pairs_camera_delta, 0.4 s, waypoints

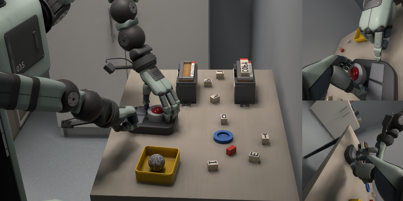R -53 90 1235, 34 79 52, 38 -61 69, 0, tips 28 66 80, 24 92 102, 5 34 54, -8 32 50. L 17 29 1303, 5 86 50, -69 -33 64, 70, tips 13 2 104, 18 -80 105, 4 -81 106, -10 -81 103. Base. Camera 716, -6 -87 -50

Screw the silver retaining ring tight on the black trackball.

R: position x=-1 y=+7 z=+1 rotation rx=-1.3 ry=-0.1 rz=+0.7 thumb thumb_x=+0 thumb_y=+0 thumb_z=+0 index index_x=+0 index_y=-7 index_z=+3 middle middle_x=+0 middle_y=+0 middle_z=+0 ring ring_x=+0 ring_y=+0 ring_z=+0 | L: position x=+4 y=+2 z=-2 rotation rx=-2.6 ry=-40.6 rz=-23.2 grip=+1 thumb thumb_x=+0 thumb_y=+0 thumb_z=+0 index index_x=+0 index_y=+0 index_z=+0 middle middle_x=+0 middle_y=+0 middle_z=+0 ring ring_x=+0 ring_y=+0 ring_z=+0
